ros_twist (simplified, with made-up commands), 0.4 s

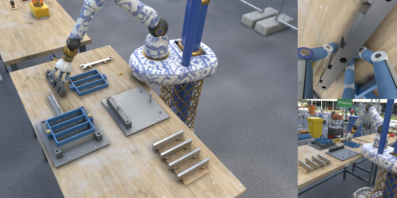R 641 -5 19, 48 14 -86, -84 -21 -50, 16, tips 0 -28 146, 7 8 143, -3 8 145. Base. Camera 637 1273 1031, -29 -67 -68, -94 35 5

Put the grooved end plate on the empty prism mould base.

twist: {linear: {x: 0.001, y: -0.003, z: 0.031}, angular: {x: 0.04, y: -0.14, z: 0.00}}
gripper: {position: 0.016}
thumb: {thumb_x: 0.000, thumb_y: 0.000, thumb_z: 0.000}
index: {index_x: 0.000, index_y: 0.000, index_z: 0.000}
middle: {middle_x: 0.000, middle_y: -0.004, middle_z: 0.001}
cmd_vel: {linear: {x: 0.000, y: 0.000}, angular: {z: 0.000}}
